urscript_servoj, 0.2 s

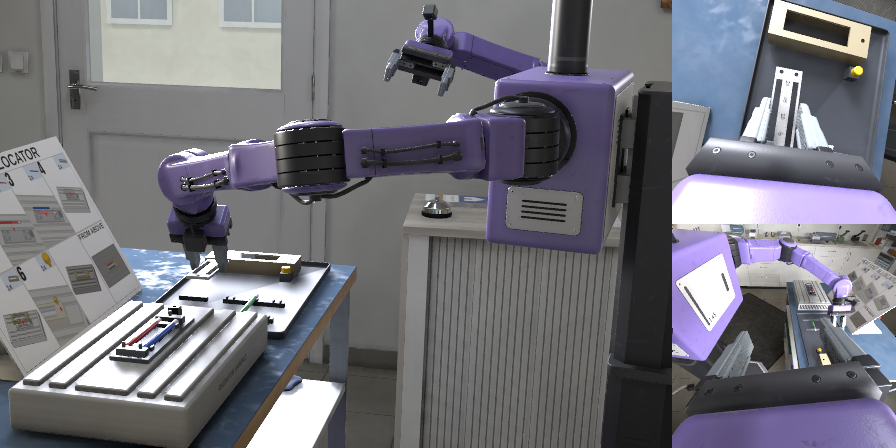R joints 142 93 58 122 136 87 -103, 357 -205 1220, -9 94 -32, 96 17 22, 94. L joints 88 42 78 79 103 60 -69, 612 135 919, 14 -56 -82, -97 -24 0, 38. Torso joints 766. Camera -156 1518 1364, 35 -91 -23, -93 -37 2
servoj([2.4704, 1.6264, 1.0196, 2.1242, 2.3788, 1.5269, -1.7940]) # right
rq_move(0) # right
servoj([1.5381, 0.7385, 1.3588, 1.3734, 1.7948, 1.0555, -1.2035]) # left
rq_move(153) # left
set_torso([0.766])

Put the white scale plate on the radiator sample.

servoj([2.4709, 1.6271, 1.0203, 2.1256, 2.3783, 1.5263, -1.7922]) # right
servoj([1.6547, 0.8636, 1.3342, 1.5439, 1.7122, 1.0198, -0.9082]) # left
rq_move(180) # left
